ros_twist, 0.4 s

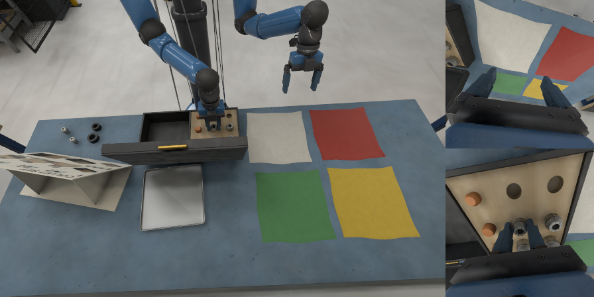R 495 78 94, 14 0 -99, 0 100 0, 32. L 445 405 224, 34 0 -94, 0 100 0, 94. Base. Camera 958 106 788, -46 0 -89, 8 100 -4

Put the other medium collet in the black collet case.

right_twist: {linear: {x: 0.000, y: 0.000, z: 0.000}, angular: {x: 0.00, y: 0.00, z: 0.00}}
right_gripper: {position: 0.042}
left_twist: {linear: {x: 0.000, y: 0.000, z: 0.000}, angular: {x: 0.00, y: 0.00, z: 0.00}}
left_gripper: {position: 0.094}
cmd_vel: {linear: {x: 0.000, y: 0.000}, angular: {z: 0.000}}
